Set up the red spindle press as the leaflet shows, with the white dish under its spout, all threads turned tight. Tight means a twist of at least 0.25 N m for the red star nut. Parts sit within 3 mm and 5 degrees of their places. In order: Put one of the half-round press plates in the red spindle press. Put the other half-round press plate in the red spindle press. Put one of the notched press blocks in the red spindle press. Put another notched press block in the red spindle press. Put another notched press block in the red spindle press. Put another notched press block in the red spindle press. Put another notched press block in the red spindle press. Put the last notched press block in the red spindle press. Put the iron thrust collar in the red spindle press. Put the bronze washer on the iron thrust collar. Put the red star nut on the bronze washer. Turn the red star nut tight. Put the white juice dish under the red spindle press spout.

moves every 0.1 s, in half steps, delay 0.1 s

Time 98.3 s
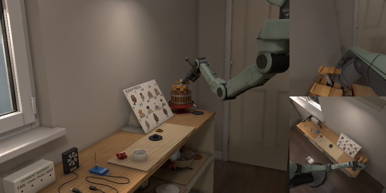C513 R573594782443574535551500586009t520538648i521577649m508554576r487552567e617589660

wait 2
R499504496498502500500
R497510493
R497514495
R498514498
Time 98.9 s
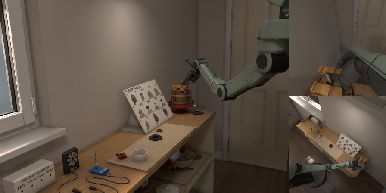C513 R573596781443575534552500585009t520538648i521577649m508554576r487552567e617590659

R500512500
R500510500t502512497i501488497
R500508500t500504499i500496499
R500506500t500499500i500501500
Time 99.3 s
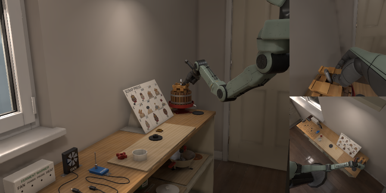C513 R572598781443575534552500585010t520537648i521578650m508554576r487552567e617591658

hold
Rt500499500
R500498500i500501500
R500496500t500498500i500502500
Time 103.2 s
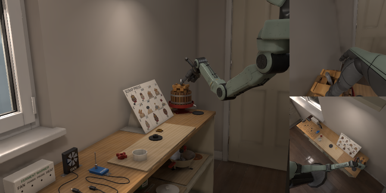C513 R573594781443575534552500585083t519487647i519625648m508553590r487549580e617590659

R504482437t500513501i500486501
R495492413498498498500t500511500i500489500
R488504401t500511500i500489499
R482510398498496498500t500510499i500489493
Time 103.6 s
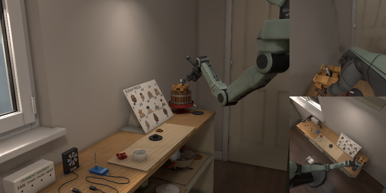C513 R573591768443575534552500585060t520501649i519608650m508553590r487549580e617599653

R478516399498494500500t500510494i501489488
R478520399498492500500t501511486i502491484
R475524400498492498500t502511482i502492488
R473524400498492498500t501506488i501497493
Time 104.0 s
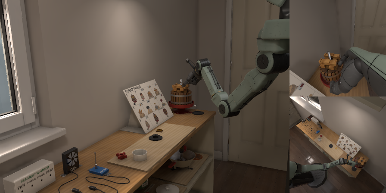C513 R569594745443575533549500587037t520516642i521592637m508553590r487549580e616611640

R471526401498492498500t501504494i501498498
R471528401498492498500t500502497i500499499
R471528401496494499500t501505498i501496499m500500498r500500498
R469528403496494499500t500500499i500499500m499500500r500499500
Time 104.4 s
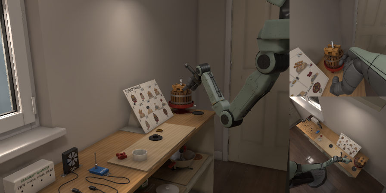C513 R563599723442576530545499589028t522524629i522588630m508553590r487549580e615621626

R466530404498492498500t500500501i500498500r500499500
R467532402498492498500t500499500i500501500m500500501r500500501
R466532404498492500500i500501500
R466532406498492500500
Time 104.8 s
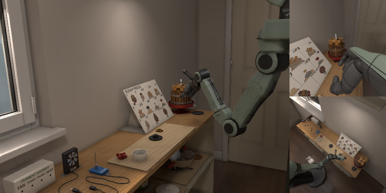C513 R556606702442577527541499591025t522525629i522586630m508553590r487548579e616629612

R464532406498492498500
R464534406498492498500
R462536407498492500500
R461534409498494500500
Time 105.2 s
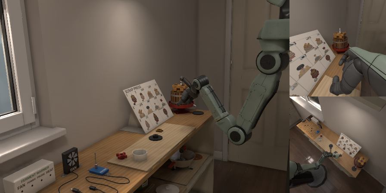C513 R549613681442578523536499593026t522525628i522587630m508553590r487548580e619634598

R461534411498494498500
R459536411498492498500
R458538413498492500500
R456540414498492500500
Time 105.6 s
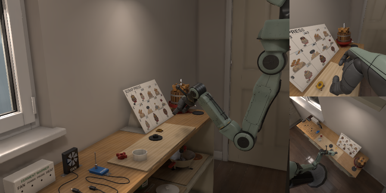C513 R540621660442579520532499595026t522525628i522587630m508553590r487548580e623636588

R453542418498492500500
R450544421498494500500
R450542431
R451540444498498500500
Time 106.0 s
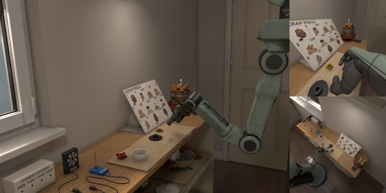C513 R529630642441579517527499596026t522525628i522587630m508553590r487548580e625638582

R460532466
R473520484
R487508495
R498502500
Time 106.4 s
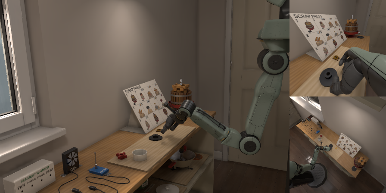C513 R520637633441579517527500596026t522525628i522587630m508553590r487548580e623637580

hold
hold
R500500500
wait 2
R487508503
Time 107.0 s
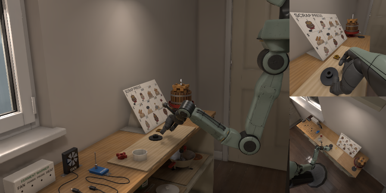C513 R520638633441579516526500596026t522525628i522587630m508553590r487548580e623637580

R474516506
R465526510
R462532512500498500500
R472530508
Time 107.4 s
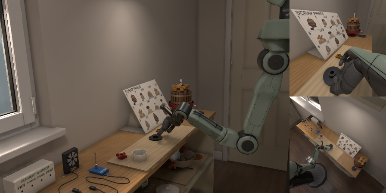C513 R515641634441579516526500596026t522525628i522587630m508553590r487548580e620636581

R480522506t500501500i500499500
R487516503502500502500t500505500i500495500
R491514502
R496508501t500504500i500495500
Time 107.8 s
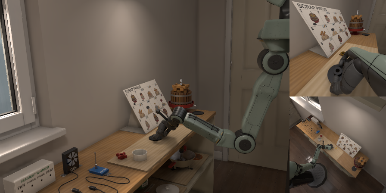C513 R510647636441579516526500597024t522526628i522585630m508553590r487548580e618636581

Rt500502500i500495500
Rt500502500
Rt500502500i501495500
Rt500503500i501495500
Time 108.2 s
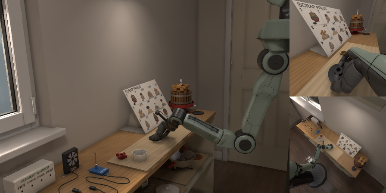C513 R509648636440579516526500597016t522531629i523579630m508553590r487548580e618636581

Rt500499500i500499500
Rt500503499i500497499m500500498r500500499
Rt501507497i501494496m500499496r500500496
Rt501510497i502491496
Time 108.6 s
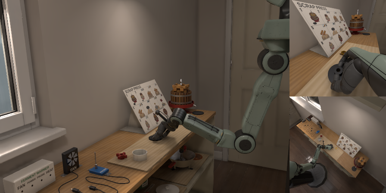C513 R509648636440579516526500597014t522532629i523577631m508553589r487548579e618636581

Rm500500496r500500496
R502496502t501510497i502489496m500500496r500500497
R504482509m500500496r500500497
R508464520m500500496r500501497
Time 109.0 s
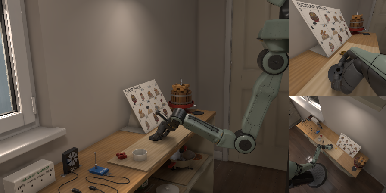C513 R509647636441579516526500597012t523533629i524577631m508552583r487548574e618636581

R517450543m500500496r500501497
R525440563
R530440576m500500497r500501497
R532442583
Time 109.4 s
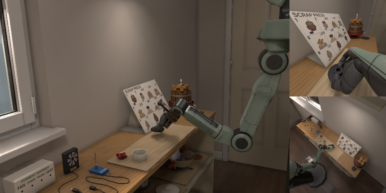C513 R513636647440579516525500597012t523533629i524577631m508552579r487549571e616635584

R534446586500498500500m500501498r500501498
R532448585
R533448588500498500500m500502499r500501499
R533452588
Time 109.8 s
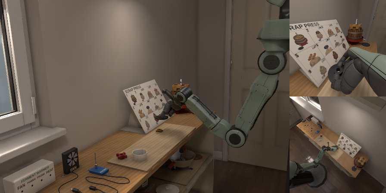C513 R521625666440579514524500597013t523533629i524577631m508553576r487551568e613633593

R533454588502498500500
R533452588502496500500
R535454588
R535456590
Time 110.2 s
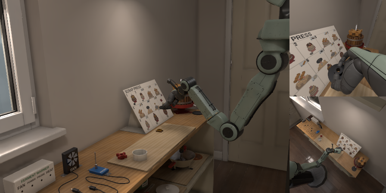C513 R528614686440579513521500598013t523533629i524577631m508554576r487551568e610629604

R535456590502498498500
R535456590
R535456588500498500500
R535458590500498502500
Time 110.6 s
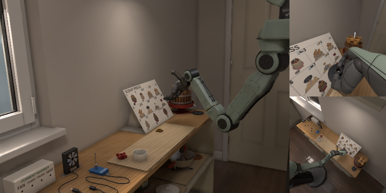C513 R536605706440579512520500598013t523533629i524577631m508554576r487551568e608622619

R535460590502498500500
R535460590502498500500
R535460592500498500500
R535460592500498500500
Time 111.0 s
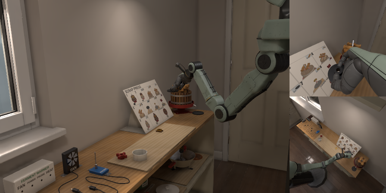C513 R544597727440579510517500599013t523533629i524577631m508554576r487551568e609614634

R535462592502498500500
R535464592502498500500
R535464592
R537468592502498500500
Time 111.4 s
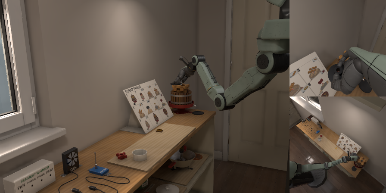C513 R551589747439579509515500599013t523533629i524577631m508554576r487551568e612601649

R536470594
R534474594502500500500
R529482589502500500500
R526492578
